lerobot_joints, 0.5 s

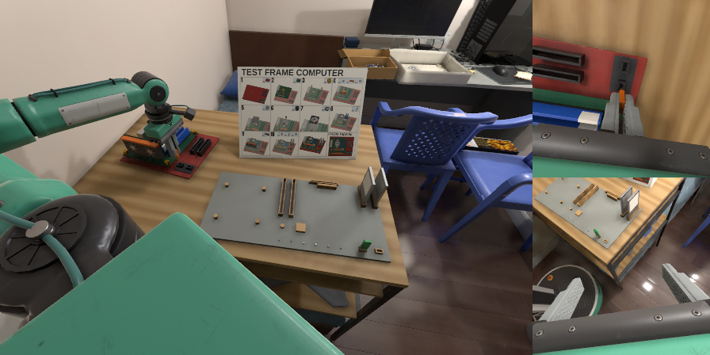R joints 134 71 -125 119 -49 54 137, 502 -244 286, 18 66 -73, 97 -22 4, 110. L joints 92 105 -99 107 88 -83 -65, 360 643 84, 1 -1 -100, -93 -37 0, 7. Torso joints 601. Base. Head 40 47. Camera 114 52 572, 52 44 -73, 64 -77 0
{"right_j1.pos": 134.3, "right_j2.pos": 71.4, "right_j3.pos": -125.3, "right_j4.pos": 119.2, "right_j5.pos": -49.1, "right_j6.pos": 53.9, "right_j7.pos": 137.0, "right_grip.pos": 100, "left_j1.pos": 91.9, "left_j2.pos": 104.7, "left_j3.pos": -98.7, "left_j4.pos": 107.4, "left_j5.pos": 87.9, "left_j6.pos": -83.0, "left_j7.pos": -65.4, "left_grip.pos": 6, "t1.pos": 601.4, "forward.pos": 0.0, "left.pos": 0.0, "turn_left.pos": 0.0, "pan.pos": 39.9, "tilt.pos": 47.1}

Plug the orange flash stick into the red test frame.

{"right_j1.pos": 134.3, "right_j2.pos": 71.4, "right_j3.pos": -125.3, "right_j4.pos": 119.2, "right_j5.pos": -49.1, "right_j6.pos": 54.0, "right_j7.pos": 137.0, "right_grip.pos": 100, "left_j1.pos": 91.2, "left_j2.pos": 104.5, "left_j3.pos": -99.4, "left_j4.pos": 107.1, "left_j5.pos": 87.5, "left_j6.pos": -81.5, "left_j7.pos": -65.6, "left_grip.pos": 0, "t1.pos": 601.5, "forward.pos": 0.0, "left.pos": 0.1, "turn_left.pos": 0.0, "pan.pos": 39.9, "tilt.pos": 47.1}
